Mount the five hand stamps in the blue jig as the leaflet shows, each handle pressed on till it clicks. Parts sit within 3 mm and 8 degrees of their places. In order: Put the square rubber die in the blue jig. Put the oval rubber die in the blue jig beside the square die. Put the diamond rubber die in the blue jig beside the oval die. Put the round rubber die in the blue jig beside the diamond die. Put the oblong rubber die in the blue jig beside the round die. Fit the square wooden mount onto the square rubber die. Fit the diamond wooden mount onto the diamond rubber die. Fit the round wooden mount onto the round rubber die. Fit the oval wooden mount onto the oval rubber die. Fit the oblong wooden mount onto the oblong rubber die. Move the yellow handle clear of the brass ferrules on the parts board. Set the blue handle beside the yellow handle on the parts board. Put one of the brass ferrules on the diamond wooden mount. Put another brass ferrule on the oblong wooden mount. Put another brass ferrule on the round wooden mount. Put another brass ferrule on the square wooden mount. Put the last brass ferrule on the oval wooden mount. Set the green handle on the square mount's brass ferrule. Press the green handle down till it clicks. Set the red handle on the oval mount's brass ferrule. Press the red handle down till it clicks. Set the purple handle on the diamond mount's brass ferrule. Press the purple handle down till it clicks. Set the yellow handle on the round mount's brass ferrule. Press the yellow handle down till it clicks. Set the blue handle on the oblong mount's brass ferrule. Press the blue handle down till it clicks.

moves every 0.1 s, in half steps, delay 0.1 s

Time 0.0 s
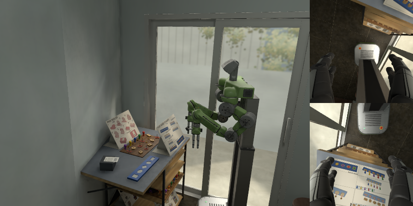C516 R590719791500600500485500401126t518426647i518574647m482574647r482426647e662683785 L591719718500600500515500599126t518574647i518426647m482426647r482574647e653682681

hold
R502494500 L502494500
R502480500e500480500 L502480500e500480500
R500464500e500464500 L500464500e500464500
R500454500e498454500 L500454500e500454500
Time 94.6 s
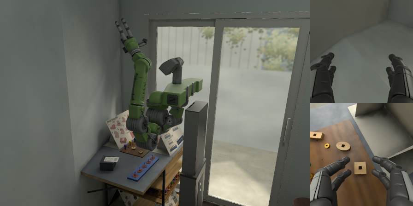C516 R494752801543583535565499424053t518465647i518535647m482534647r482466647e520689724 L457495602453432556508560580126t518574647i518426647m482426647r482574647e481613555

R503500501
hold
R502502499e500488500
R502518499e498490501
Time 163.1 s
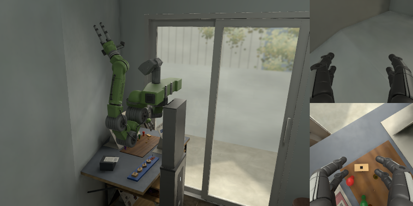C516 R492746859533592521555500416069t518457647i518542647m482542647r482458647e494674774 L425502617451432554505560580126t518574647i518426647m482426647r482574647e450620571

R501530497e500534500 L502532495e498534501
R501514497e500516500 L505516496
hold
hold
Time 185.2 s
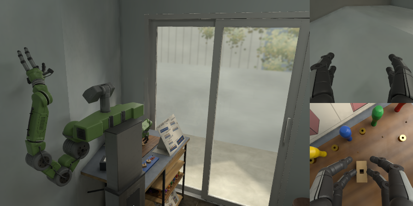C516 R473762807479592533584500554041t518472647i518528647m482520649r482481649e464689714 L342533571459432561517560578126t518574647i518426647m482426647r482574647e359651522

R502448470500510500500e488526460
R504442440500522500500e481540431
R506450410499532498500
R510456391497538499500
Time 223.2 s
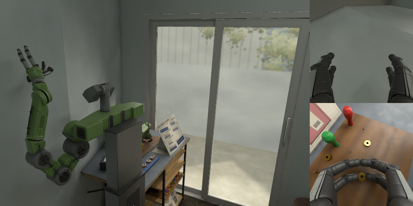C516 R484764823499583556600500502000t518491630i518504630m482516630r482485630e463695715 L342530572459432561517560578126t518574647i518426647m482426647r482574647e359648522

R501460497e500466500 L501464494e500464500
R501464497e500466500 L499466496e500466500
R501464497e500464500 L499466496e500466500
R499460498e500462500 L499462496e500464500
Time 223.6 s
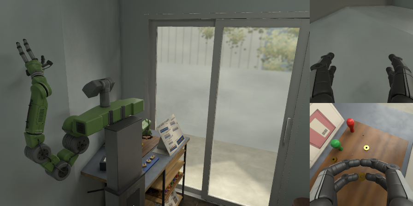C516 R484755823499583556600500502000t518491630i518504630m482516630r482485630e463688715 L342522572459432561517560578126t518574647i518426647m482426647r482574647e359640522

R501462497e500462500 L501462497e500464500
R501462497e500462500 L502464496e500464500
R501460497e500462500 L501464494e500464500
R502458499e500462500 L501462494e500464500
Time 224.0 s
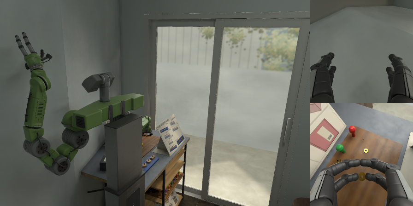C516 R484747823499583556600500502000t518491630i518504630m482516630r482485630e463680715 L342514572459432561517560578126t518574647i518426647m482426647r482574647e359632522

R502462499e500464500 L499464496e500464500
R499466498e500466500 L501466497e500466500
R499464498e500466500 L501466497e500466500
R501462497e500466500 L501464494e500466500
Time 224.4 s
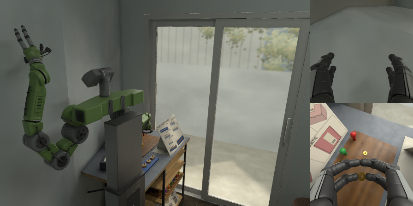C516 R484740823499583556600500502000t518491630i518504630m482516630r482485630e463672715 L342506572459432561517560578126t518574647i518426647m482426647r482574647e359624522

R501462497e500466500 L501466494e500466500
R501466497e500466500 L501468494e500468500
R501466497e500466500 L499468496e498468501
R501468497e500466500 L499470496e498472501
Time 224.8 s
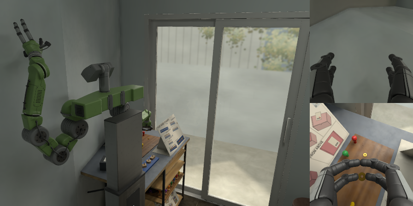C516 R484732823499583556600500502000t518491630i518504630m482516630r482485630e463665715 L342499572459432561517560578126t518574647i518426647m482426647r482574647e359617522

R499478498e501470502 L501480497e500480500
hold
hold
R502496499
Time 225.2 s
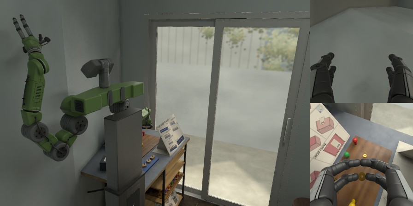C516 R484728823499583556600500502000t518491630i518504630m482516630r482485630e463659716 L342494572459432561517560578126t518574647i518426647m482426647r482574647e359613522

hold
Re501498497 Le502498499
hold
L501500494
hold
R494496487500490500500
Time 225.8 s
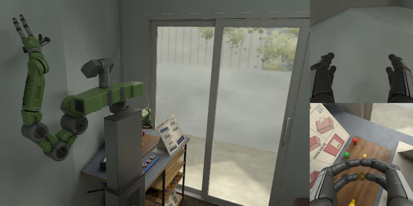C516 R484728823499583556600500502000t518491630i518504630m482516630r482485630e463659716 L342494572459432561517560578126t518574647i518426647m482426647r482574647e359613522

R486494468497476499500
R475496447494460499500
R467500431493444500500
R463504422492436498500
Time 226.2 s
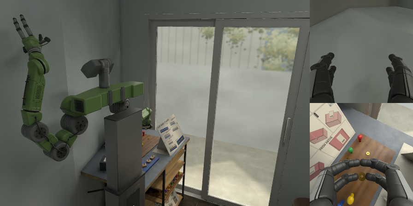C516 R481728817491584554598499518000t518491630i518504630m482516630r482485630e463662711 L342494572459432561517560578126t518574647i518426647m482426647r482574647e359613522

R462506420493434497500
R463508419493434497500
R463508419493432497500
R465508418493432497500
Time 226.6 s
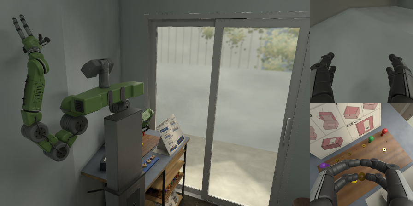C516 R472729800471587541579498561000t518491630i518504630m482516630r482485630e463665704 L342494571459432561517560578126t518574647i518426647m482426647r482574647e359613522

R471508416493432497500
R478510416495432496500
R485512414496432498500
R489512414497432499500
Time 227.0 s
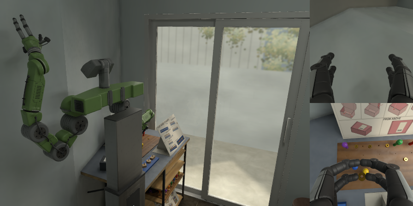C516 R466731783459589520542498591000t518491630i518504630m482516630r482485630e463666699 L342494572459432561517560578126t518574647i518426647m482426647r482574647e359613522

R495512415497432499500
R499514415496432501500
R502516415496432501500
R507518416497434502500
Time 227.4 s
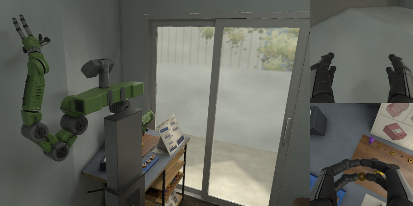C516 R464734764455589498494499600000t518491630i518504630m482516630r482485630e462667695 L342494571459432561517560578126t518574647i518426647m482426647r482574647e359613522

R512518416497434502500
R517516417497432502500e493512483
R518518419497432502500e491516482
R522520421495432503500e491510482
